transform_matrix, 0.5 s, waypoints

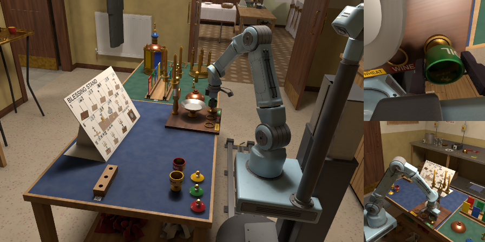R 322 -355 68, -1 0 -100, -3 -100 0, 54. Base. Camera 331 1065 731, 9 -87 -48, -99 -14 6
matrix: 0.999 -0.034 -0.007 0.322 -0.035 -0.999 -0.003 -0.355 -0.006 0.003 -1.000 0.068; gripper: 0.054
base: 0.000 0.000 0.000

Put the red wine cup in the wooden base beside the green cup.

matrix: 0.999 -0.034 -0.008 0.322 -0.034 -0.999 -0.002 -0.351 -0.008 0.002 -1.000 0.082; gripper: 0.064
